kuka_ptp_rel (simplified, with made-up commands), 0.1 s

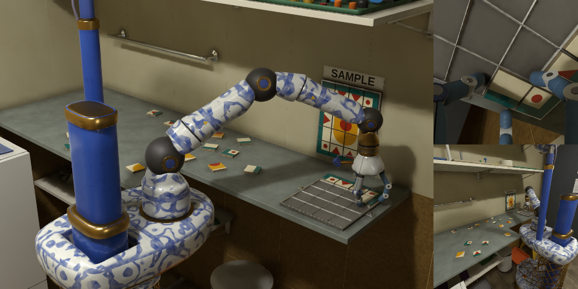R joints 22 51 -27 67 24 62 -53, 548 -359 24, 7 -5 -100, 100 6 7, 65, tips 0 -40 147, 36 20 147, -35 21 147. Torso joints 512. Base. Camera -816 -1154 838, 63 67 -39, 73 -68 1

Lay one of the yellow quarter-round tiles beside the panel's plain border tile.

PTP_REL {A1 -0.05, A2 -0.31, A3 -0.07, A4 -0.26, A5 -0.16, A6 0.52, A7 0.17}
GRIP(69.4)
SET_thumb({thumb_x 0.0, thumb_y -1.4, thumb_z 0.0})
SET_index({index_x 1.7, index_y 1.6, index_z 0.1})
SET_middle({middle_x -1.3, middle_y 0.5, middle_z 0.0})
